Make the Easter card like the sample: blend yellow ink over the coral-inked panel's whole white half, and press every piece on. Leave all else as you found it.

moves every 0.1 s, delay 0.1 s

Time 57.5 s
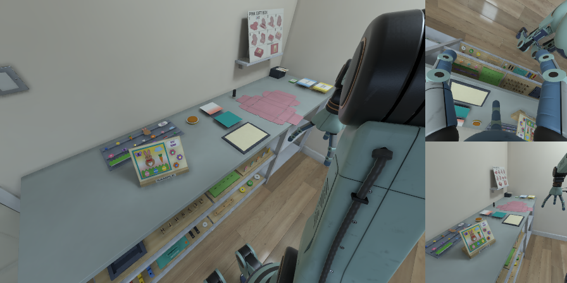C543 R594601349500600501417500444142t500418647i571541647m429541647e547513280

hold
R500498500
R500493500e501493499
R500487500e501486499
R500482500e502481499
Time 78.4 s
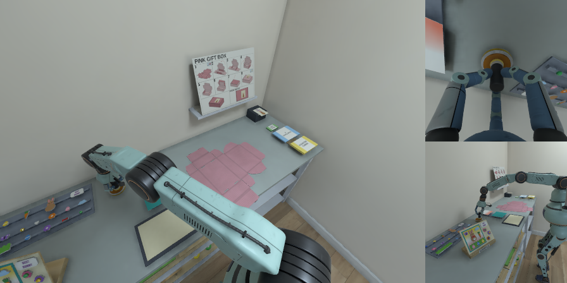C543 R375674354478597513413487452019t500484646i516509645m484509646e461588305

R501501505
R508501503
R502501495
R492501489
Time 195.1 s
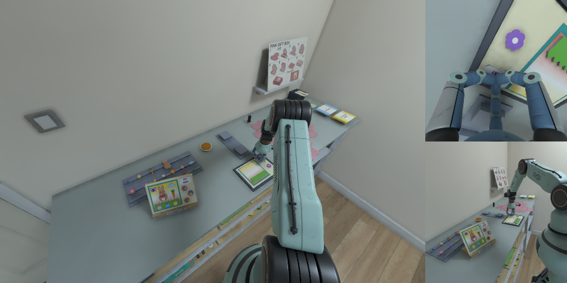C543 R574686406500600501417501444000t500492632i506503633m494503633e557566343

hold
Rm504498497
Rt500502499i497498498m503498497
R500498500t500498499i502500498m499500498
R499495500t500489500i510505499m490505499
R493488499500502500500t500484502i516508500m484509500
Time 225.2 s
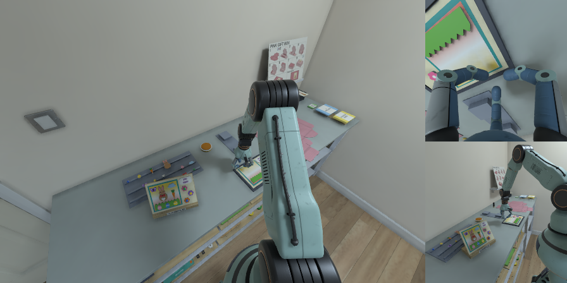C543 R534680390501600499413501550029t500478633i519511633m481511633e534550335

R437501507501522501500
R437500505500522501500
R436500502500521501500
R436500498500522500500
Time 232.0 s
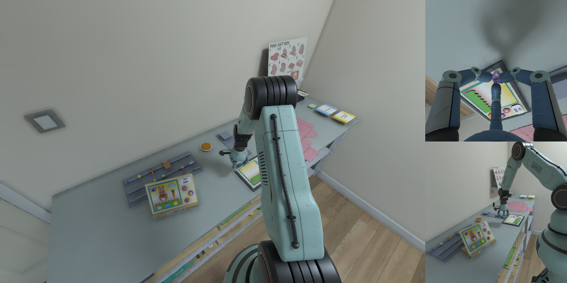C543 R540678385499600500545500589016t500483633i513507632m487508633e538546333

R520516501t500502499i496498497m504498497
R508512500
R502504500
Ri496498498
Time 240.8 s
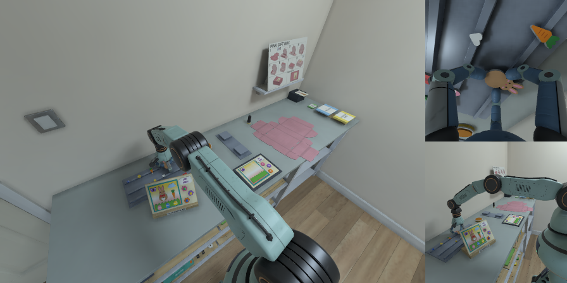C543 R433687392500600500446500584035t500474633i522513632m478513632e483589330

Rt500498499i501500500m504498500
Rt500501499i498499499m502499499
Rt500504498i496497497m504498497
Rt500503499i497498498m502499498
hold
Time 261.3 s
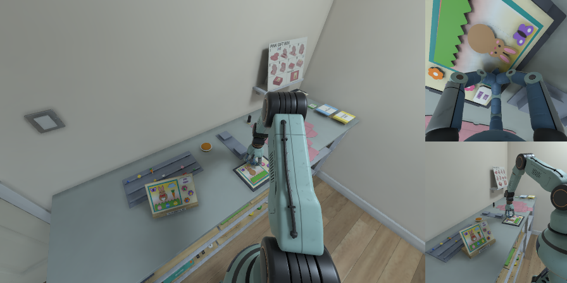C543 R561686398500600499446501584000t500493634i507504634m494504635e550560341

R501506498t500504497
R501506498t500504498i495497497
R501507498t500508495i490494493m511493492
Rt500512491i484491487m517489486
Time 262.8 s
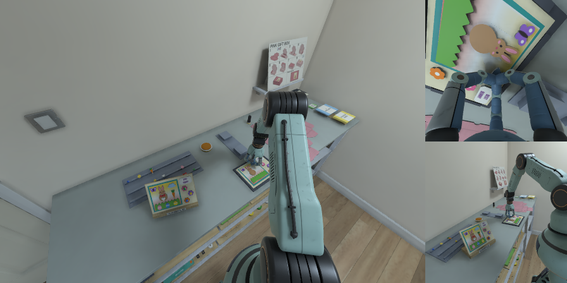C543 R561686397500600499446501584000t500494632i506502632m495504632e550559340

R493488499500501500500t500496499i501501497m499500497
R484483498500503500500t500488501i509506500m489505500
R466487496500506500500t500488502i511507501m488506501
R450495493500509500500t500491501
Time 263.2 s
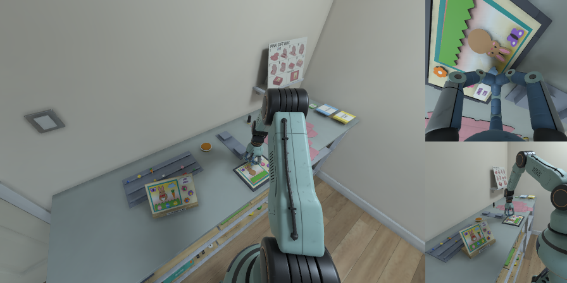C543 R556680397500600500449500586008t500486632i510505631m490505631e545554338

R442499492500510500500i505503501m496503501
R440500492500510500500t500500499
R440500492500510500500
R440500492500510501500
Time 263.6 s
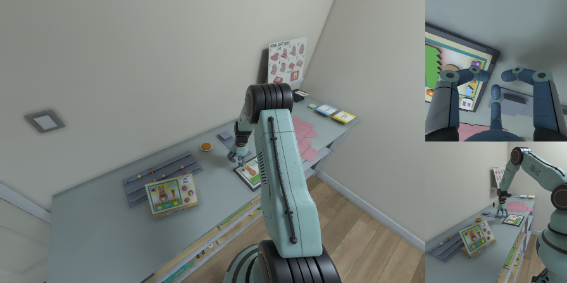C543 R527680393501600500464501593022t500481633i517509632m484509633e530552336

R441500492500510501500
R441500492500510500500
R440500492500510500500
R440500492500510501500
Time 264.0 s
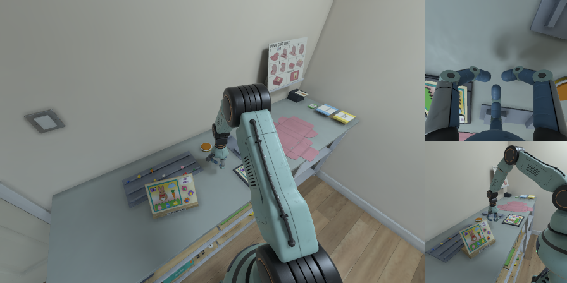C543 R500680390501600500479500598022t500481633i517509632m484509633e516553333

R442500493501510501500
R446500493501509501500
R457500494500507501500
R469500496500505500500
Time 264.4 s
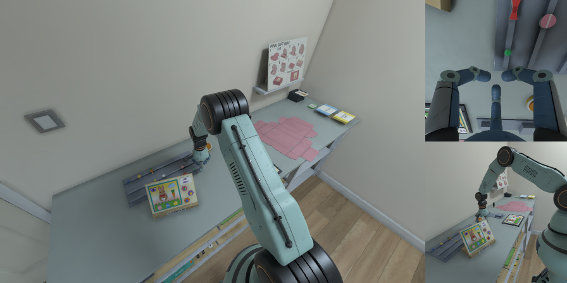C543 R479680387501600500491500600022t500481633i517509632m484509633e504556331

R484500498500503500500
hold
hold
hold
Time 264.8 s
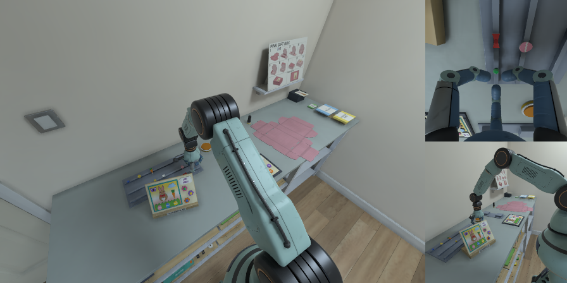C543 R473680386501600500495500600022t500481633i517509632m484509633e502557330

hold
hold
hold
R500508501
R499516501500499501500
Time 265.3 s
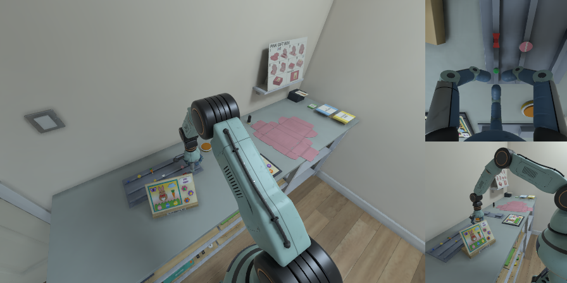C543 R473681386500600500495500600022t500481633i517509632m484509633e502558331

R499518501
R500513500500500500500
R501508499
R500502500
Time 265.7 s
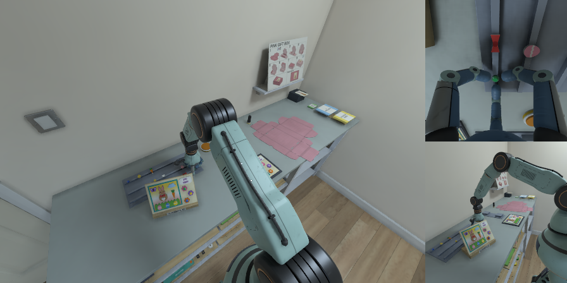C543 R473687386500600500495500600022t500481633i517509632m484509633e501562332

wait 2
Rt500505500i496498500m504497500
hold
Rt500505500i496498500m504497500
Rt500504500i496498500m505497500
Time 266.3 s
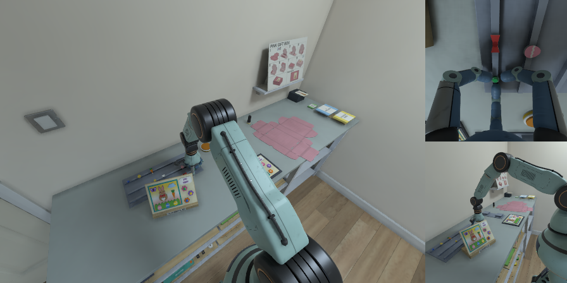C543 R473687386500600500495500600013t500486633i514508633m487507633e501562332

Rt500504500i496498500m505498500
Rt500499500i496498500m505498500
Ri496498500m500500499
Ri496498500
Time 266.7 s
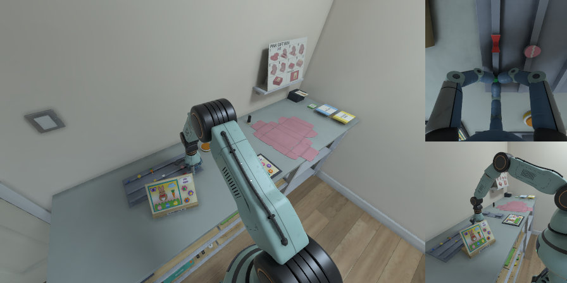C543 R473687386500600500495500600008t500487633i510505633m490506634e501562332

Rt500502499i498499498m504498497
Rt500505497i496498496m507496496
Rt500505498i497498497
Ri496498497
Ri494497496m507495496
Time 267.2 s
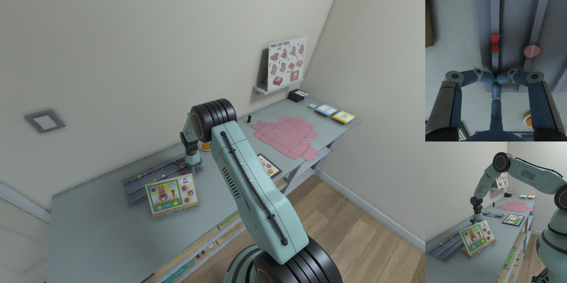C543 R473687386500600500495500600007t500487632i509505632m490506633e501562332

R500500500t500505497i494496495m508494495
R500499500i493496495m508494494
R500496500t500506496i492495494m509494494
R501493500m509495494
R507486501
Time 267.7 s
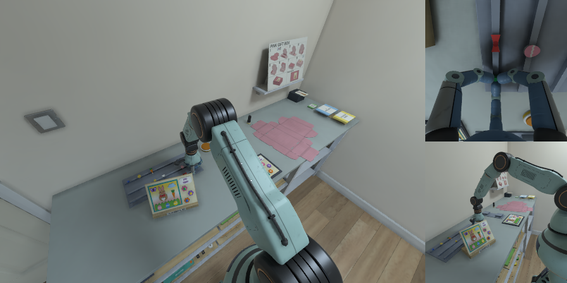C543 R473685386500600500495500600007t500487633i510506633m491505633e501561332

R516482502
R535487504
R552495506
R560499507
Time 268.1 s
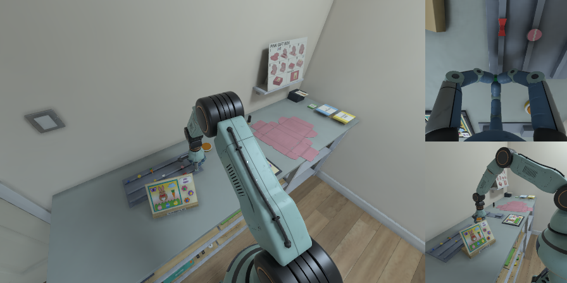C543 R484680388500600500495500600007t500487633i510506633m491505633e510554332

R562500506
R562500506
R563500506
R562500507m510496493
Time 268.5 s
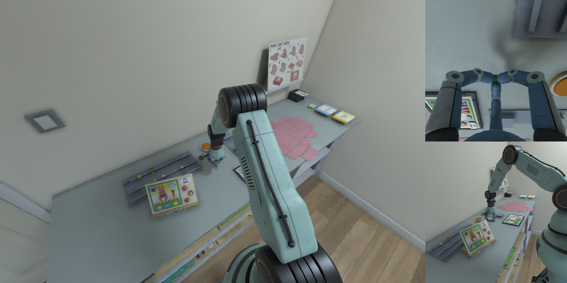C543 R511680390499600500495500600007t500487633i510506633m491505633e524551335

R562500507i492495494m509496493
R562500506
R562500506
R561500507
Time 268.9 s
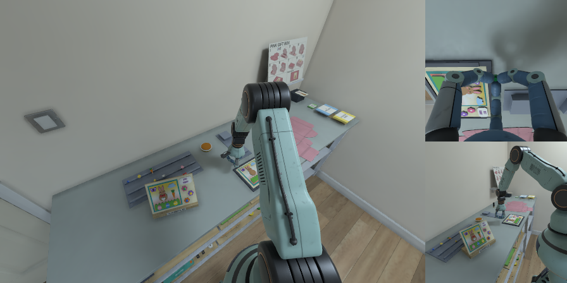C543 R539680393499600500495500600007t500487633i510505633m491505633e539551337

R561500507t500507495i491495493m510496492
R560500506t500506496i492495494m509496494
R557501506
R542505505
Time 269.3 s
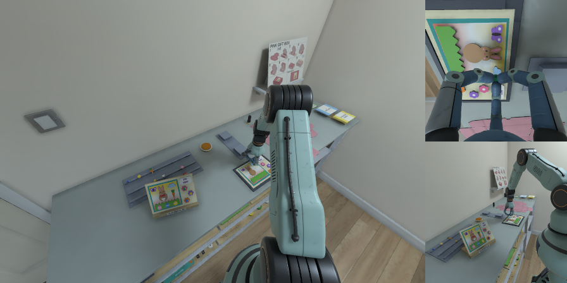C543 R569680396500600500495500600007t500487633i510505633m491506633e554555338

R527508503
R512507501
R503502500500500500500
R500500500
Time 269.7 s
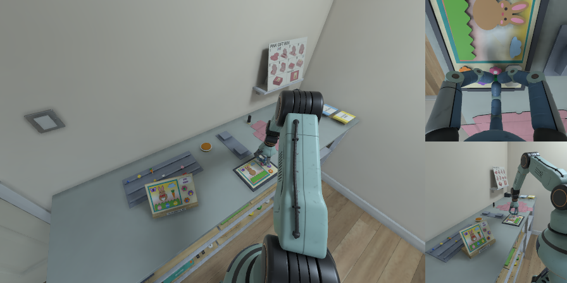C543 R576682397500600500494500600007t500487633i510505633m491506633e558558338

hold
hold
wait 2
R500506500500501499500
R500512501
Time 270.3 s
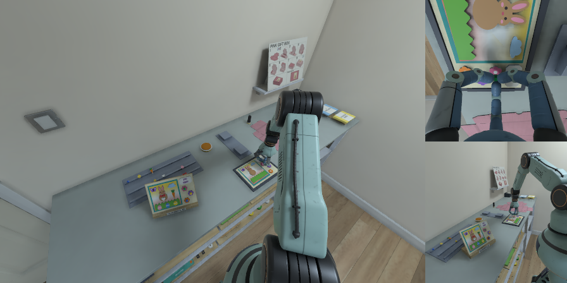C543 R576682397500600500495500600007t500487633i510505633m491506633e558558339

R500513501
R500510500
hold
hold
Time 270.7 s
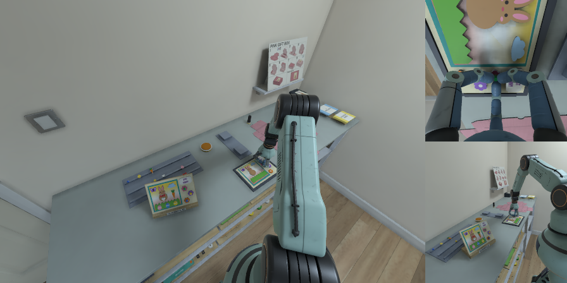C543 R576687397500600500495500600007t500487633i510505633m491506633e559561340

R500502500t501507496i490495493m510496493
Rt501508495i489494492m511495492
Rt500506496i491495494m509496494
Rt500502499i497498498m503499498
R500501500t500499500i501500500m499500500
Rt500496500i503502500m497502500
R500500500t500494500i505503500m495503500
R500495500t500496500
R500491500t500499500m496502500
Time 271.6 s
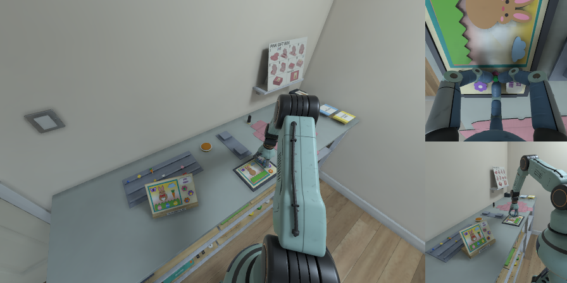C543 R576686397500600500495500600016t500482633i514508633m487508633e558561340

R500493499
hold
hold
hold
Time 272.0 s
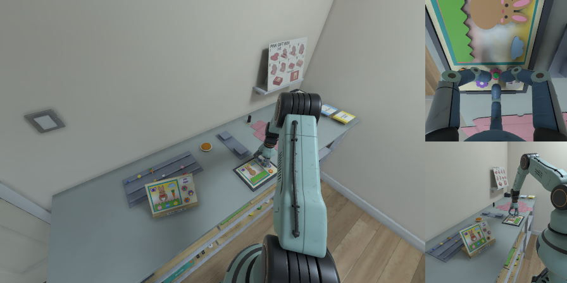C543 R576685397500600500495500600018t500483633i515508633m485509633e558559339

Rt500506500i495498500m505497500
hold
Ri495497500
Rt500505500i495497500m505497500
Rt500505500i495497500m505497500
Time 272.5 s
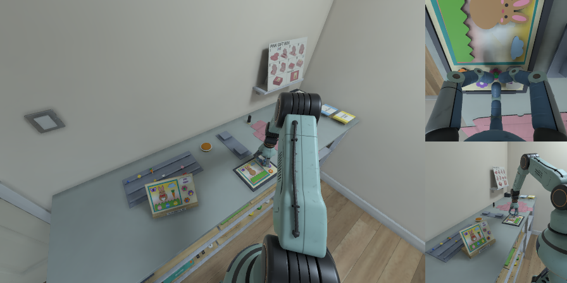C543 R576685397500600500495500600006t500489633i510506633m490506633e558559339

Rt500505500i495497500
Ri497498499m503498499
Rt500503498i496498497m504497497
R500502500i496497497
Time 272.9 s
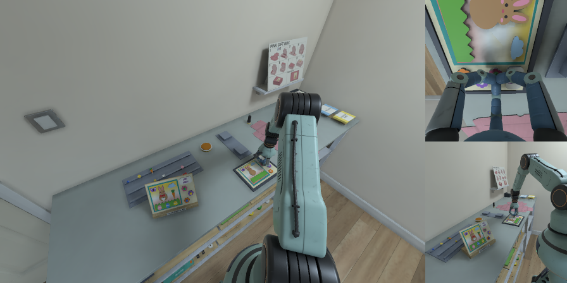C543 R576685397500600500495500600000t500493633i507504634m493504634e558559339

R500506500t500503498m504497497
R500508500t500503498
R500506500
R500506500t500508495i490494492m510494492
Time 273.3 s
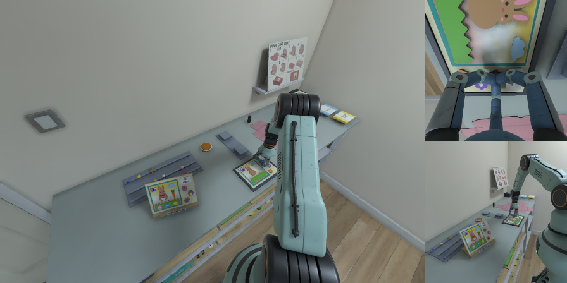C543 R577686397501600500495500600000t500492633i507504633m493504633e559560340

Rt500512491i484491486m516491486
R500506500t500514489i481490483m518489483
hold
Rt500512491i483491485m517490485
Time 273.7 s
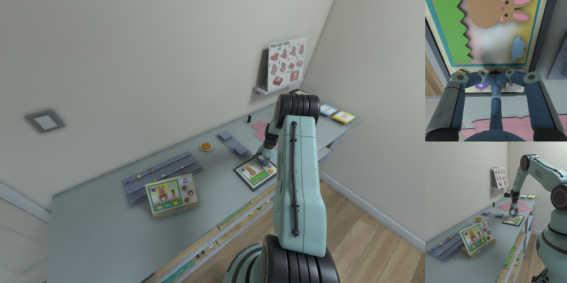C543 R577686397501600500495500600000t500494631i506503632m495503631e559561340

R500501500
R500496500
R500494500
hold
hold
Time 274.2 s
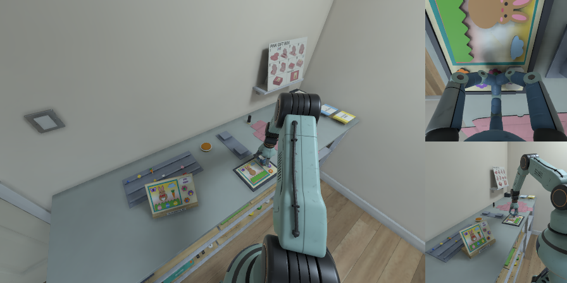C543 R577685397500600500495500600000t500494631i506503632m495503632e558560340

hold
R500498500
R498495499t500506494i489494490m510494490
R492489498t500495499i501501497m498501497
R482485497t500488501i509506501m490505501
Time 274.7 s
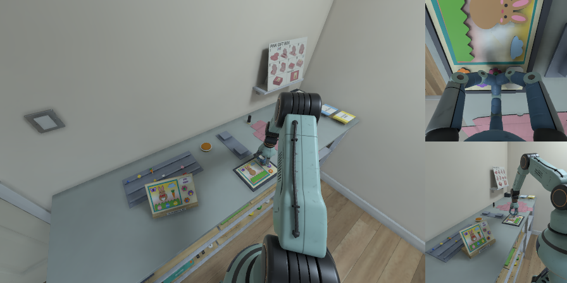C543 R576683397500600500496500600000t500494631i506503632m495503631e557557338

R464490494t500487502i510507502m489507502
R449496491t500491502i508505502m491505502
R442499489
R441500488i502501500
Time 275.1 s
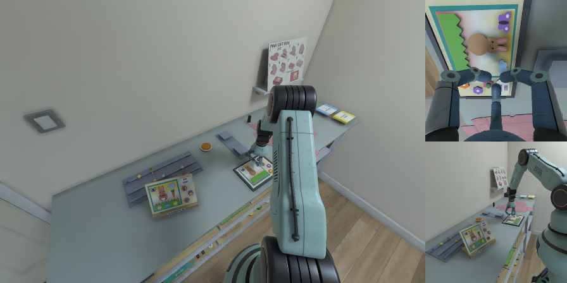C543 R558679394501600500496500600020t500481632i515509633m485509632e546551336

R441500488
R441500488
R440500489
R441501489
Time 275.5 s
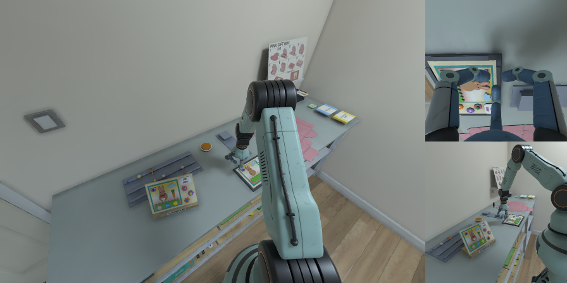C543 R532679389501600500496500600022t500481632i516509633m484510632e531549334

R440500489
R441500489
R441500489
R440500488
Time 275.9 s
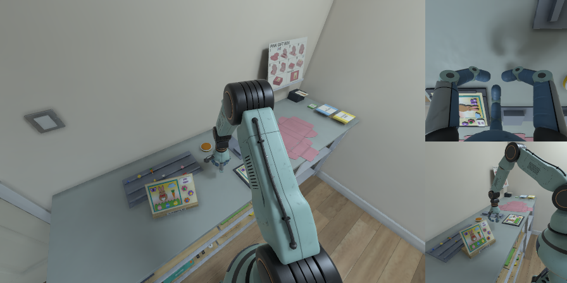C543 R505680384501600500496500600022t500481632i517510633m484510632e516549331

R440500488
R440500489
R440500489500499501500
R440500489
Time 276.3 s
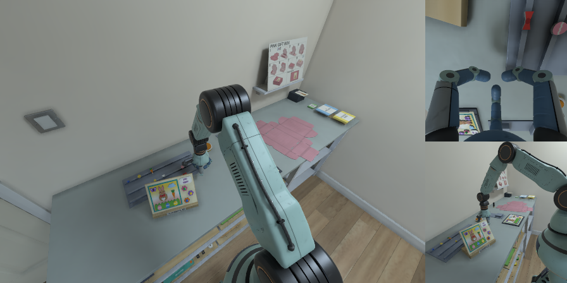C543 R478679379501600500495500600022t500481632i517510633m484510632e502552327

R440501489
R441501489
R440500489
R441500489
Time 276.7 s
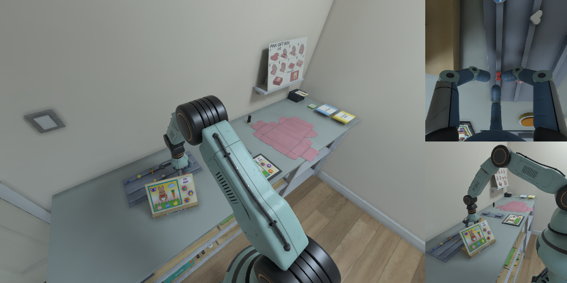C543 R452680374501600500495500600022t500481632i517510633m483510632e489559323

R441501489
R445500490
R456500492
R469500494
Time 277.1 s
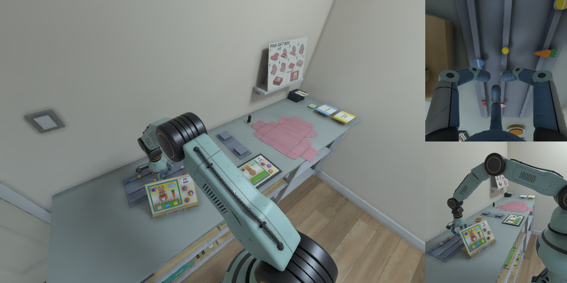C543 R425679369501600500495500600022t500481632i517510633m483510632e478569319

R484500497
hold
hold
hold
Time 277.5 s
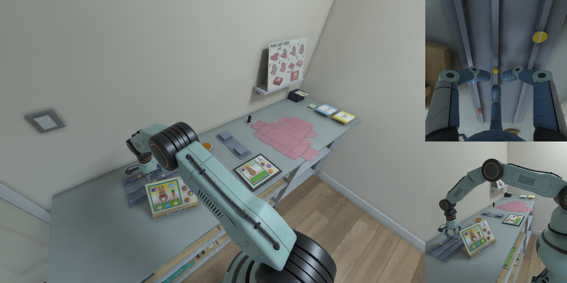C543 R421679368500600500495500600023t500481632i517510633m483510632e476572318

hold
hold
hold
R500509499
R500518499
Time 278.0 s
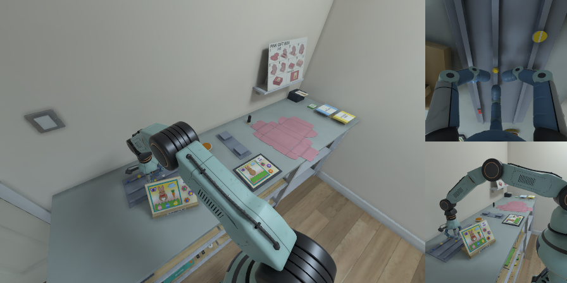C543 R421681368500600500495500600023t500481632i517510633m483510632e476573319

R499519499
R500514500
R500508500
hold
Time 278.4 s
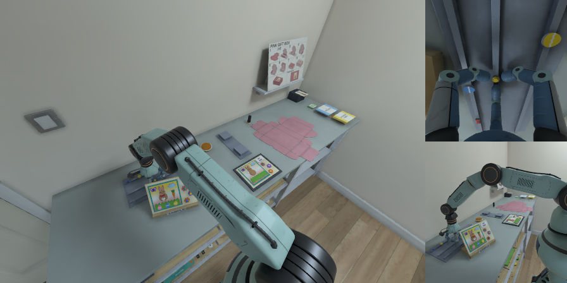C543 R420687367500600500495500600022t500481632i517510633m484510632e475577319

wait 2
Rt500505500i496497500m504498500
hold
Rt500505500i495497500
Rt500504500i495498500m504498500
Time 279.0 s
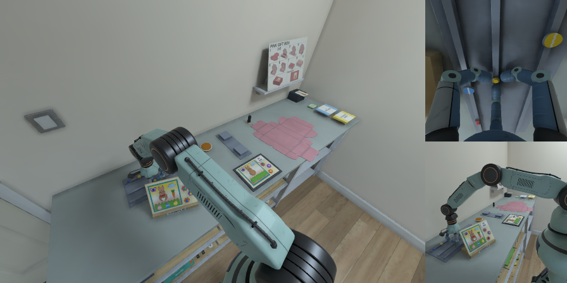C543 R420687367500600500495500600015t500485632i514507633m486508632e475577319

Rt500504500i495498500m504498500
Rt500504500i495498499m504498500
R500500500500500499500t500500499i499499499m500499500
Rt500502498i495496496m504497497
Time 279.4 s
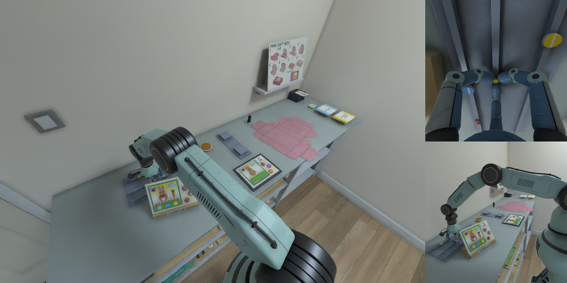C543 R420687367500600500495500600009t500488633i511507634m489507633e475577319

Rt500506495i491494492m508495493
Rt500508495i488493490m510494492
hold
R500499500i490493492
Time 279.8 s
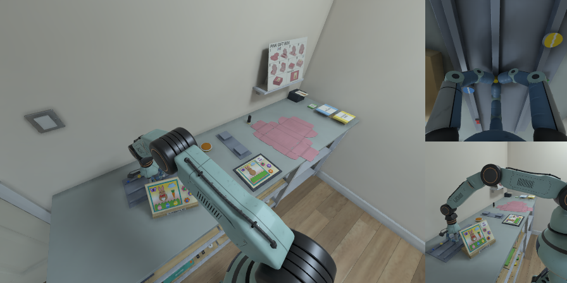C543 R420687367501600500495500600008t500488632i510506632m490506632e475577319

R500498500
R500495500
R504490501
R512483502
